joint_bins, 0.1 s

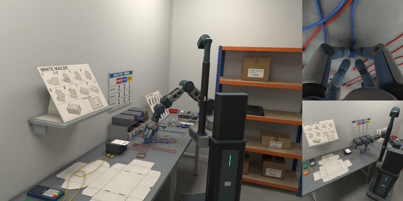R joints -8 -96 45 90 4 26 -37, 113 540 35, -2 34 -94, -75 61 24, 24, tips 0 -21 158, 21 0 158, 0 21 158, -21 0 158. Torso joints 583. Base. Camera -1760 816 731, 97 -15 -20, -15 -99 3

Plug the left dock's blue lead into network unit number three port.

128 128 130 128 128 126 128 38 128 128 128 128 128 128 128 128 128 128 128 128 128 128 128 128
